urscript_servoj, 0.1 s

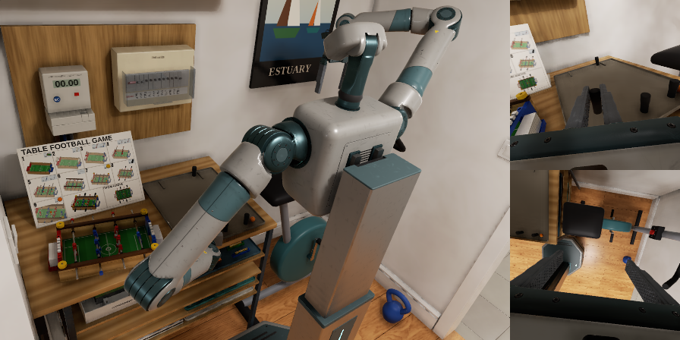R joints -15 131 22 117 127 -75 35, 461 -387 1377, 0 0 -100, 0 -100 0, 128. L joints -14 54 -53 117 -87 -38 -64, 410 221 937, 90 -38 -20, -39 -92 -2, 20. Torso joints 917. Base. Camera -569 806 1903, 65 -54 -53, -57 -81 14
servoj([-0.2623, 2.2805, 0.3827, 2.0361, 2.2116, -1.3148, 0.6135]) # right
rq_move(0) # right
servoj([-0.2432, 0.9349, -0.9257, 2.0413, -1.5115, -0.6626, -1.1249]) # left
rq_move(214) # left
set_torso([0.917])
set_base([0.000, 0.000, 0.0000])

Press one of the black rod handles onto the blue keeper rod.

servoj([-0.2643, 2.2811, 0.3830, 2.0348, 2.2115, -1.3141, 0.6129]) # right
servoj([-0.1341, 1.0345, -0.9498, 2.2088, -1.0010, -0.6980, -1.5057]) # left
rq_move(255) # left
set_base([0.000, 0.000, 0.0001])
